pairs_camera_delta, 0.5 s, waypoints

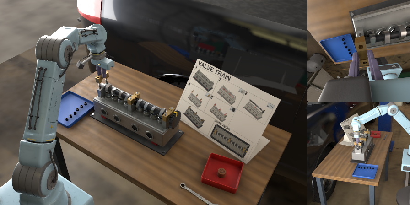R -246 -135 1425, 1 77 64, 82 36 -45, 19. Base. Camera 1030, 0 -77 -64

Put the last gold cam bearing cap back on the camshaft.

position x=+0 y=+21 z=+16 grip=-19 | base forward=+0 left=+0 turn_left=+0.0
